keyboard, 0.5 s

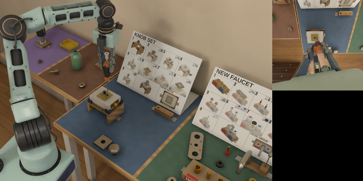R -120 864 1139, -2 100 -1, 91 2 -41, 31. Base. Camera 1963, 1 66 75, 100 -1 0

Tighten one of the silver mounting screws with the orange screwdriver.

> a2 s4 k1 e55 x31
